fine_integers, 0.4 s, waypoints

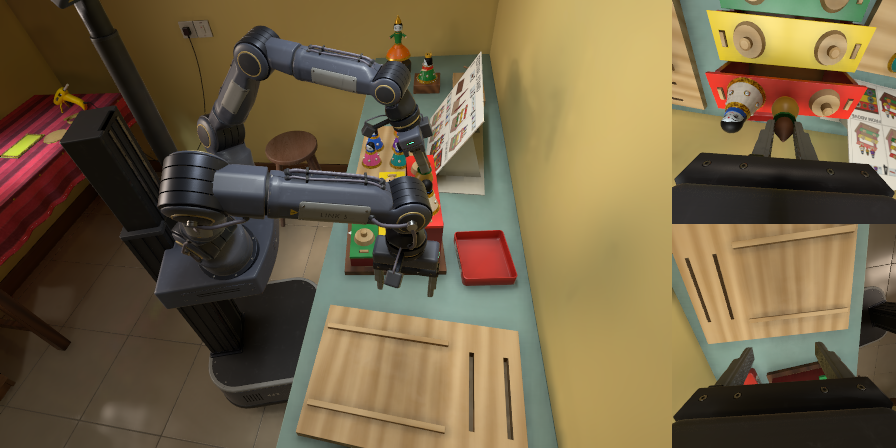R 469 -410 1022, 0 1 -100, -93 36 0, 86. L 588 -102 1064, 33 -8 -94, 20 98 -1, 26. Base. Camera 361 -833 1670, -1 69 -72, 99 -11 -12
46919,-40954,102155,-17703,25887,84,8622,58781,-10211,106413,2770,27854,-623,2552,0,0,0

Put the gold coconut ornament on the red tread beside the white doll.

46924,-40929,102165,-17705,25890,71,8622,58686,-10228,105361,2777,27860,-634,1557,0,1,5
